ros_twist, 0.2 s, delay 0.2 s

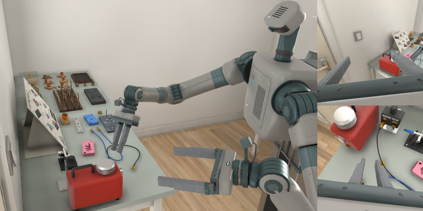R 685 -66 114, 27 47 -84, 67 -72 -19, 31. L 517 409 369, 90 -40 -16, -40 -92 4, 128. Base. Camera 628 1069 847, -9 -91 -41, -100 8 6

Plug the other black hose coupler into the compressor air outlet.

right_twist: {linear: {x: -0.150, y: -0.088, z: -0.038}, angular: {x: 0.15, y: -0.43, z: 0.51}}
right_gripper: {position: 0.031}
left_twist: {linear: {x: 0.000, y: -0.002, z: 0.001}, angular: {x: 0.00, y: 0.00, z: 0.00}}
left_gripper: {position: 0.128}
cmd_vel: {linear: {x: 0.000, y: 0.000}, angular: {z: 0.00}}
